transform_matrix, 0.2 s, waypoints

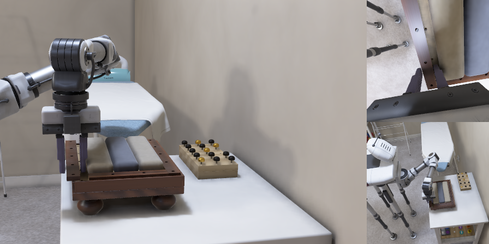R 474 -224 92, 0 0 -100, 100 1 0, 30. Base. Camera 464 -1185 384, 24 95 -20, 97 -24 2
matrix: -0.007 1.000 0.000 0.474 1.000 0.007 -0.001 -0.224 -0.001 0.000 -1.000 0.092; gripper: 0.030
base: 0.000 0.000 0.000

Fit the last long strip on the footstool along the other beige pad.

matrix: -0.009 1.000 0.000 0.473 1.000 0.009 -0.002 -0.224 -0.002 0.000 -1.000 0.093; gripper: 0.039
